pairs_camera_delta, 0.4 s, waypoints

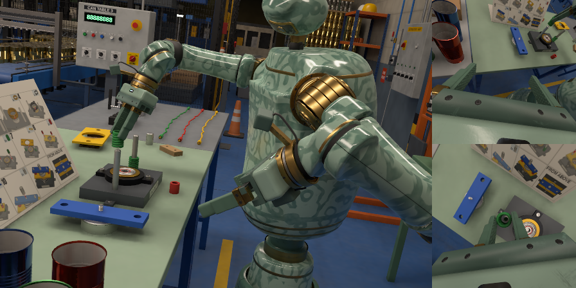R -244 -29 1124, -45 89 -5, -62 -28 73, 31. L 16 80 717, -74 37 56, 48 -30 83, 110. Base. Camera 470, 13 -96 -25

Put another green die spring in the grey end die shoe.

R: position x=-6 y=+51 z=+15 grip=-10 | L: position x=+0 y=+0 z=+0 | base forward=+0 left=+0 turn_left=+0.0
